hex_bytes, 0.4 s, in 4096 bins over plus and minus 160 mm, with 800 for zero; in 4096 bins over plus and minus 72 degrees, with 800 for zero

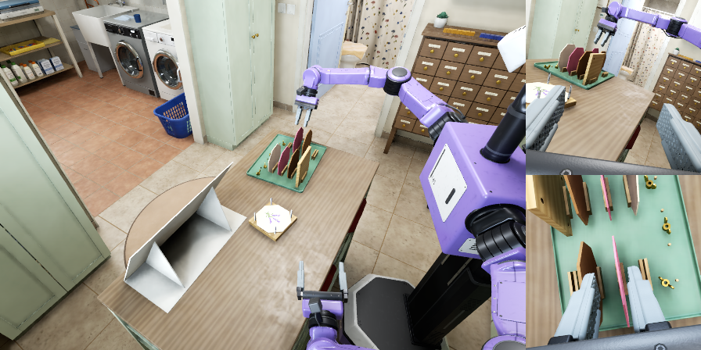R 171 702 1125, -23 88 -42, -89 -2 45, 31. L 154 705 403, 11 -6 99, 98 -13 -12, 94. Base. Camera 868, 0 67 74, 100 1 0

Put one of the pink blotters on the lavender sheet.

7F68157FB80A80E800ACD800800800800800800000800800800
